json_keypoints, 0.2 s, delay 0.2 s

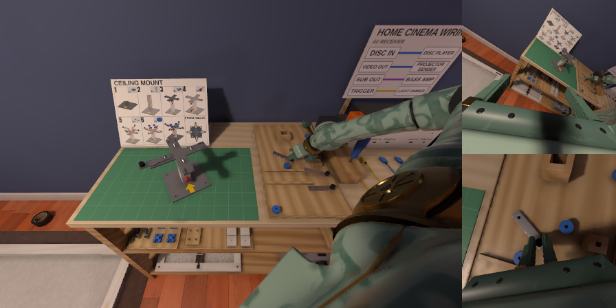R 382 -592 28, 49 -12 -87, -25 -97 -1, 14. L 292 367 317, 67 -56 -49, -47 -83 32, 110. Base. Head -40 43. Camera 140 -53 531, 57 -47 -68, -64 -77 0
{"right": {"points": [323.6, -577.8, 131.7, 386.2, -575.1, 28.0, 377.8, -608.2, 27.7]}, "left": {"points": [211.4, 434.4, 375.3, 261.5, 313.1, 337.7, 321.9, 420.6, 296.4]}, "base": [0.0, 0.0, 0.000], "head": [-0.689, 0.743]}

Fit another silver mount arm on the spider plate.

{"right": {"points": [323.8, -577.8, 138.3, 384.7, -582.0, 34.5, 379.8, -601.4, 34.3]}, "left": {"points": [211.5, 434.5, 375.2, 261.6, 313.3, 337.6, 322.0, 420.7, 296.3]}}
